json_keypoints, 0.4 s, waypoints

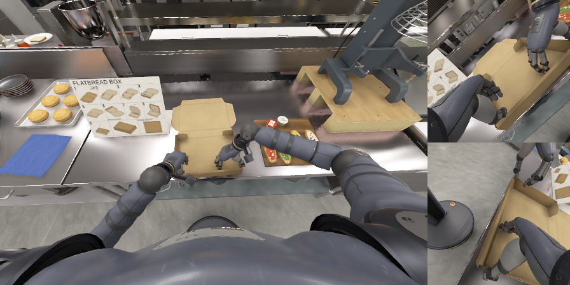R 395 -106 35, -17 -24 -96, 6 97 -25, 96, tips 16 -12 122, 21 104 125, 4 104 126, -13 107 122, -28 104 102. L 382 106 87, 8 -6 -100, -97 23 -9, 24, tips 15 -28 124, 21 -67 125, 4 -67 125, -13 -68 121, -28 -71 109. Base. Head -4 57. Camera 119 -6 676, 54 -4 -84, -7 -100 0
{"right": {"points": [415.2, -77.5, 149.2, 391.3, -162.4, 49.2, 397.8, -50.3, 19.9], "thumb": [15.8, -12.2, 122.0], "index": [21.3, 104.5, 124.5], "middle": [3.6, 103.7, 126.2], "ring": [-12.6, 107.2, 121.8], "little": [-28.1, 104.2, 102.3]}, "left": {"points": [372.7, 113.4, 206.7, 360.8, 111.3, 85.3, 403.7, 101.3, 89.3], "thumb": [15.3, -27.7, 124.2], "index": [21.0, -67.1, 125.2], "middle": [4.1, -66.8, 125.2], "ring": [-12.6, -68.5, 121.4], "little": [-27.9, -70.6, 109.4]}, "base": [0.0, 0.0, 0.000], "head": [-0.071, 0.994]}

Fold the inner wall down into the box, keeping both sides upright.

{"right": {"points": [414.5, -75.5, 142.9, 390.6, -158.1, 43.8, 394.7, -56.0, 14.6], "thumb": [12.7, -6.9, 123.1], "index": [22.5, 105.8, 123.5], "middle": [4.9, 107.9, 125.0], "ring": [-13.2, 106.7, 121.4], "little": [-28.5, 104.6, 101.7]}, "left": {"points": [370.0, 96.1, 192.4, 347.6, 97.9, 72.2, 394.2, 94.4, 72.5], "thumb": [15.1, -25.8, 124.6], "index": [21.0, -68.6, 125.4], "middle": [4.1, -67.3, 125.4], "ring": [-12.6, -68.6, 121.5], "little": [-27.8, -70.5, 109.4]}}
